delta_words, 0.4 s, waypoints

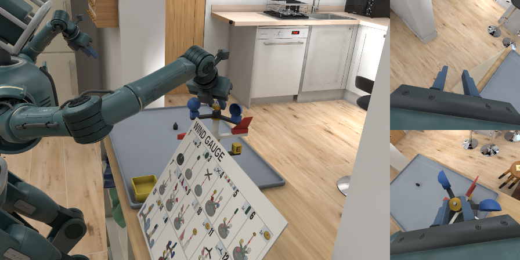R 81 385 1036, 30 74 60, 90 0 -44, 27. L -424 402 1625, 40 74 54, 80 0 -60, 35. Base. Camera 1450, 2 41 91, 100 -4 0

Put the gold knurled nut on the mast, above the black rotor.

R right 0 tipaway 0 open 14 L right 0 B500500500
